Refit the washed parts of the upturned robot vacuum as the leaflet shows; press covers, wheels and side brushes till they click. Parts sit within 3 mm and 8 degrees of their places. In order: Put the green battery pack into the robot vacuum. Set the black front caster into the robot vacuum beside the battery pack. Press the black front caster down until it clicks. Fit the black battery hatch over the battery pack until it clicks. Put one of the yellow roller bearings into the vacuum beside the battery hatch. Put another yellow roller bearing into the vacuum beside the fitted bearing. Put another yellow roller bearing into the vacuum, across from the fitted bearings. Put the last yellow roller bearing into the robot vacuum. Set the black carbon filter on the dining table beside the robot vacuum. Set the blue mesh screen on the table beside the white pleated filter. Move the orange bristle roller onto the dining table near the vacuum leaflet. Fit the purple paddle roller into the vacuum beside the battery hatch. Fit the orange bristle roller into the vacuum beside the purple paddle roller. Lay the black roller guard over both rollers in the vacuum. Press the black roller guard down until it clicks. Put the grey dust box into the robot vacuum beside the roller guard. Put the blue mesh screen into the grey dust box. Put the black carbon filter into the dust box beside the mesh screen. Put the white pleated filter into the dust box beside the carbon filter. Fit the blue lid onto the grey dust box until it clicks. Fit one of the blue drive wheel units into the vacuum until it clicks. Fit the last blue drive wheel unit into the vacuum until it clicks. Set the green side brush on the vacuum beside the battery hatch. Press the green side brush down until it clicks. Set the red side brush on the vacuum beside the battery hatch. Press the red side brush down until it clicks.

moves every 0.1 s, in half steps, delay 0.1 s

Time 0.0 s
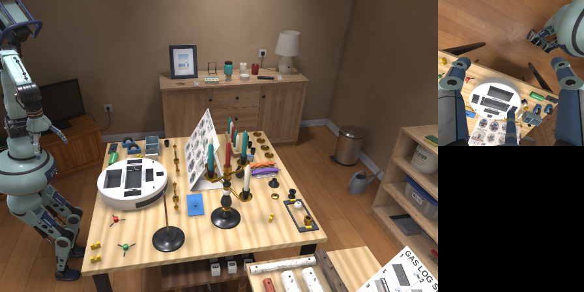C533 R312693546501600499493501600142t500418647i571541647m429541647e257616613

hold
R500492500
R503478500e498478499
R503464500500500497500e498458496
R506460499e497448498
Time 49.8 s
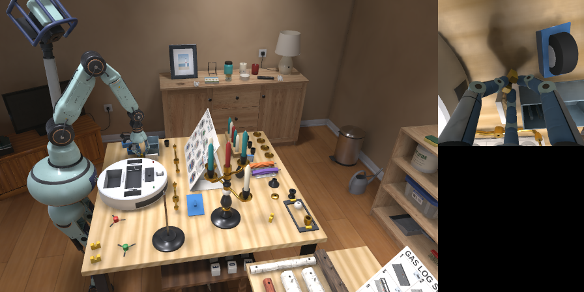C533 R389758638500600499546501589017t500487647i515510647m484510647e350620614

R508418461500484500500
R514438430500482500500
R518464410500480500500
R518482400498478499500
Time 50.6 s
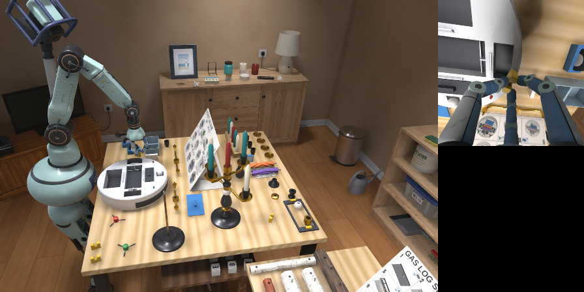C533 R395740604501600499518500598017t500487647i515510647m484510647e339612596

R519500395497478500500
R517500394497476500500
R519500395498478499500
R519502395498480499500
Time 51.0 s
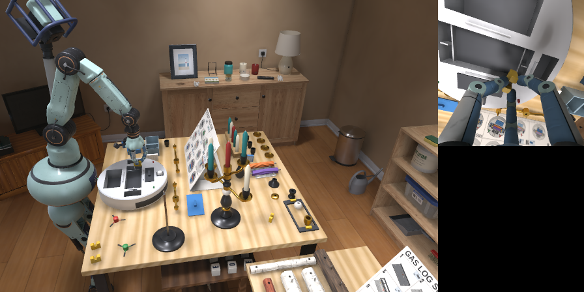C533 R399740582502600500501500600017t500487647i515510647m484510647e341613589

R519502395498482499500
R519504398497484500500
R515506413497488500500
R513508431498490499500
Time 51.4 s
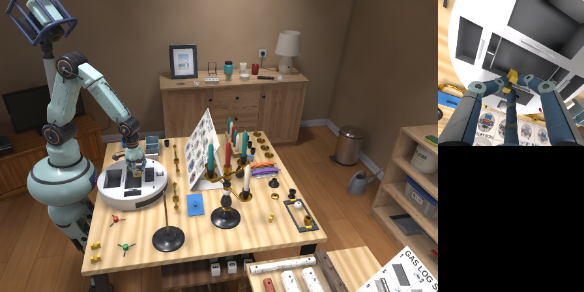C533 R403740560502600500488501599017t500487647i515510647m484510647e346615581

R507510455
R503512474
R501508488
hold
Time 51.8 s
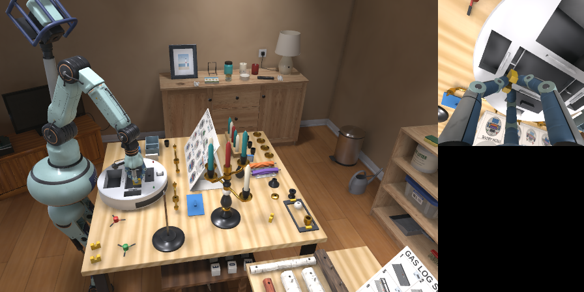C533 R405742551502600500485501599017t500487647i515510647m484510647e349617577

hold
hold
hold
R501504498503498502500
R502506497506496505500
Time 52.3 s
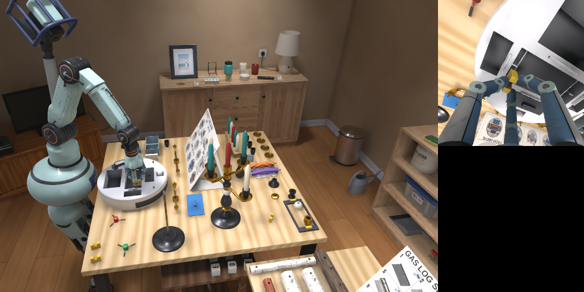C533 R405742551502600499485501599017t500487647i515510647m484510647e349617577

R502506497506496505500
R501504498505498504500
hold
hold
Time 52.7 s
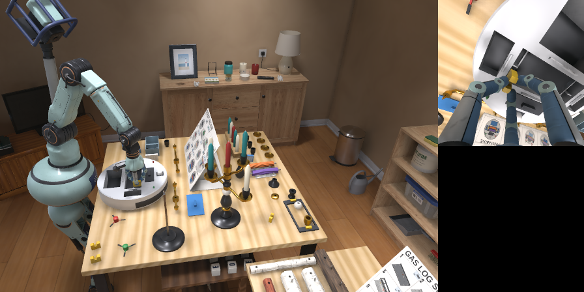C533 R405743551499600503483496598017t500487647i515510647m484510647e351619575

hold
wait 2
R497504500503500500500
R496508502
R496512502503500500500
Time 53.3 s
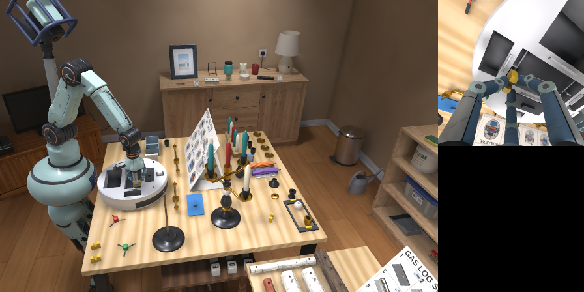C533 R405744551499600505482495598017t500487647i515510647m484510647e352619575

R499512502
R500510500
R500508500
hold
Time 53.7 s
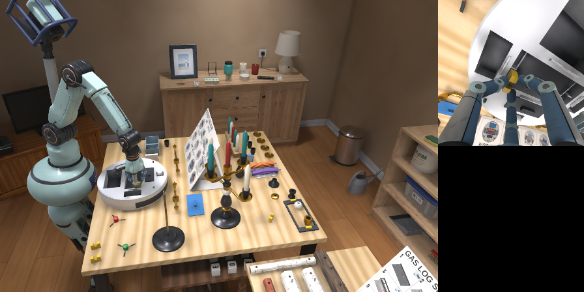C533 R405746551499600505483495598017t500487647i515510647m484510647e353620574

hold
hold
R501506498
R502510497
hold
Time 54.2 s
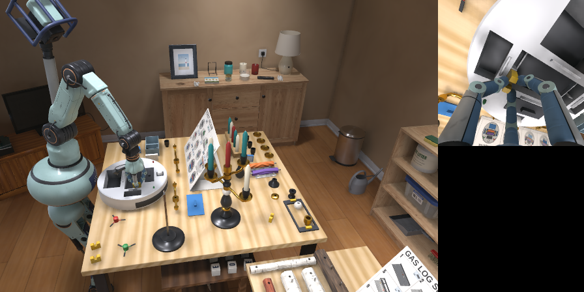C533 R405747551499600505483495598017t500487647i515510647m484510647e354621574

hold
hold
Rt500496499i503502499m497502499
hold
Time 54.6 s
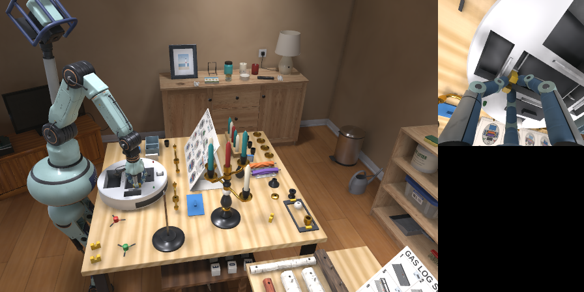C533 R405748551499600505483495598018t500486647i515511647m484511647e354621574

Rt500496499
Rt500496499i504502500m495502500
Rt500495500i505502501m496502501
R500502500t500497501m498501501
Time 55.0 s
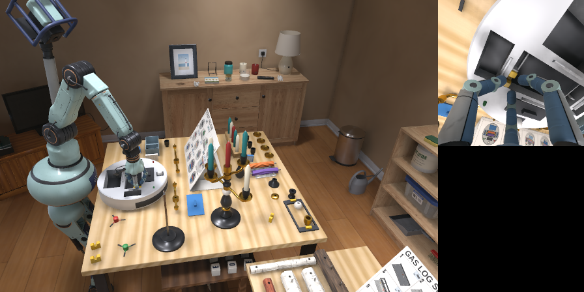C533 R405748551499600505483495598028t500481645i519513647m479513647e354621574

Rt500496503
Rt500497502
Rt500496503
Rt500495503
Rt500494503
Rt500493502
R498502496t500493499i500499499m500499499
R496488486t500491499
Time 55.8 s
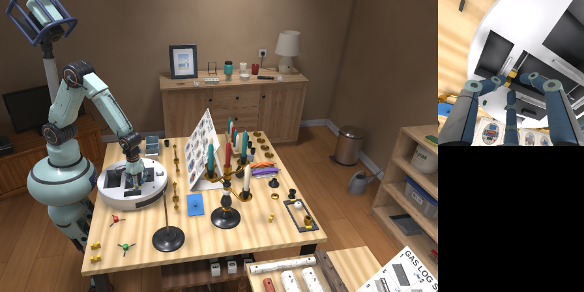C533 R405747551499600505483495598030t500481647i522514647m479513647e354620574

R493476469t500491500
R487476442500498500500t500496500m499500500
R480482418500496503500t500501500
R477490403499494504500
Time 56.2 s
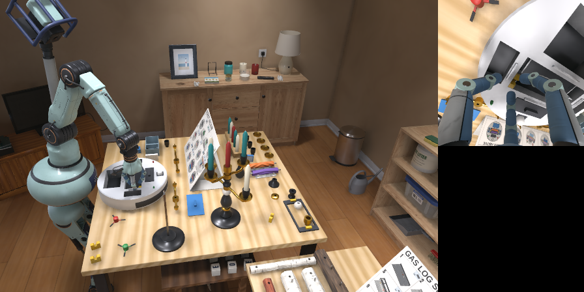C533 R402743541499600505481495598035t500473646i521513646m479512647e351620570

R475498399498494503500
R477502400496494502500
R475504399496492505500
R475504399496492505500
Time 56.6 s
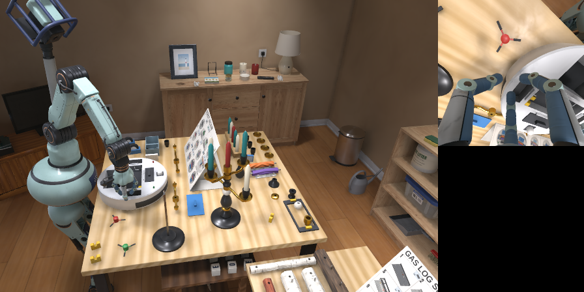C533 R397742519496600504477495597034t500475646i521513646m478513647e351624559

R477506400495492503500
R477504400495492503500
R475504402496492505500
R477504400496492505500
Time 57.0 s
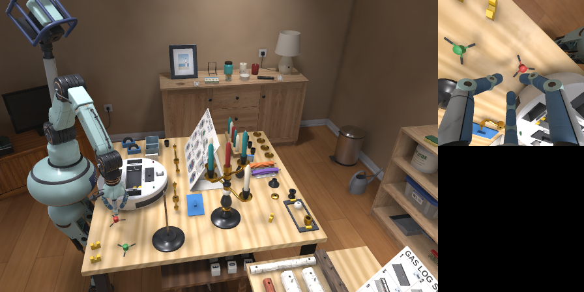C533 R392743497493600502471497596034t500475646i521513646m478513647e352630548

R478506399495492503500
R477508400496492502500
R475510402496494502500
R477522406495494503500
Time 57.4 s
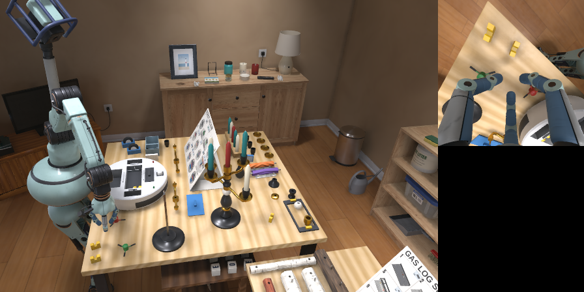C533 R386745475491600499466497594034t500475646i521513646m478513647e351638536

R480534416495494503500
R485546438496496502500
R491550463497496500500
R497540485
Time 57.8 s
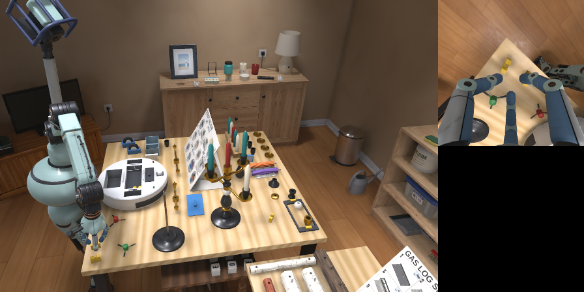C533 R382753459489599497462498593034t500475646i521513646m478513647e352649526

R500524497
R500512503
R500506503
hold
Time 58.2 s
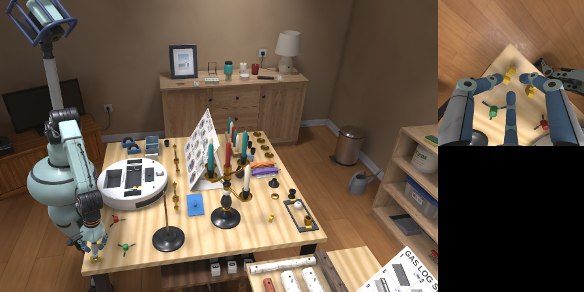C533 R382757458489599496462499592034t500475646i521513646m478513647e352651525

hold
hold
R500516497
R497532495497502500500
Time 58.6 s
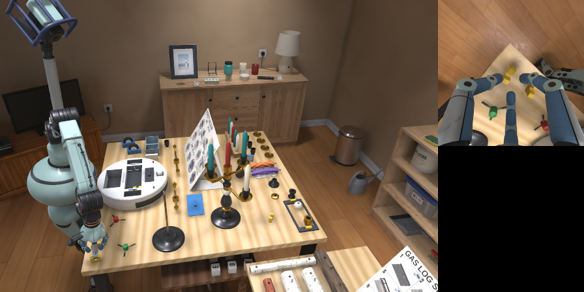C533 R382759458489599496462499592034t500475646i521513646m478513647e352652525

R498534496
R501524498500500500500
R500512500
hold
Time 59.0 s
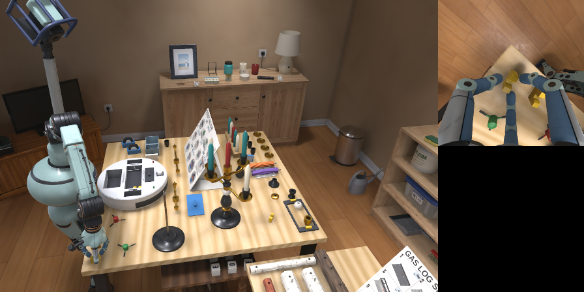C533 R382764457489599496462500593034t500475646i521513646m478513647e353655523

hold
hold
Rt500504502i497498501m503498501
hold
hold
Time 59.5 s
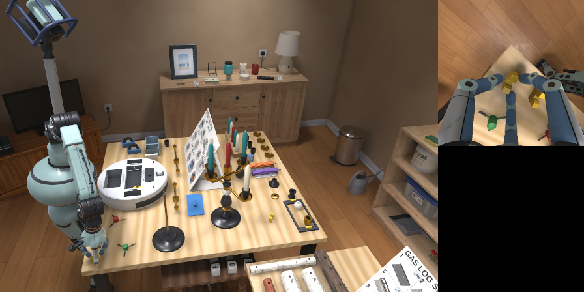C533 R382764457489599495462500593030t500478648i520512647m480512647e353655523

Rt500505500i496497499m505497499
Rt500506499i496497499
Rt500506499
Rt500507499
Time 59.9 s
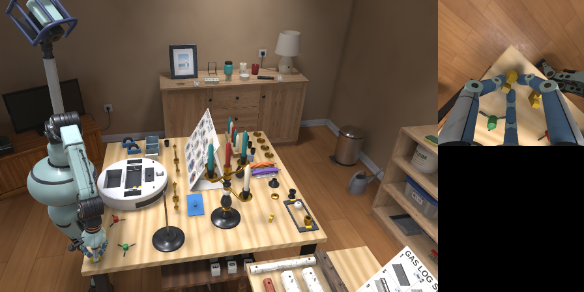C533 R382764457489599495462500593021t500483648i516510647m484510647e353655523

Ri498499500m503498499
Rt500506499i497498500m504496499
Rt500508498i496497500
Rt500510497i496495499m504494499
Rt500511495i496495498m504492498
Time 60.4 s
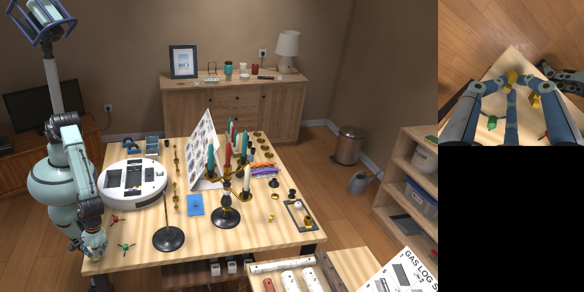C533 R382764457489599495462500593018t500486649i515510648m484511648e353655523

R500498500t500511494i498494498m503492497
R500482500
R500458500
R501428506500504500500
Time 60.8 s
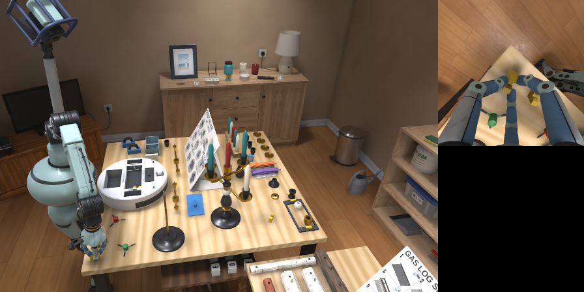C533 R382760457489599495462500593017t500486648i515510648m484510647e352652524

R503410515500506500500
R507420546500506500500
R511440577500506500500
R513464597502508501500
